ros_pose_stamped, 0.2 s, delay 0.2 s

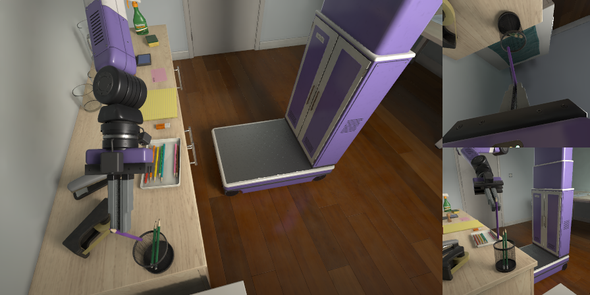R 674 717 241, 13 81 -58, -99 16 0, 7. Camera 512 894 649, -11 -62 -78, -98 19 -1
pose: {position: {x: 0.6741, y: 0.7174, z: 0.2408}, orientation: {x: -0.575, y: 0.676, z: 0.300, w: 0.350}}
gripper: {position: 0.0066}

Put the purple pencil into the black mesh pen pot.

pose: {position: {x: 0.6732, y: 0.7183, z: 0.1864}, orientation: {x: -0.575, y: 0.676, z: 0.300, w: 0.350}}
gripper: {position: 0.0001}
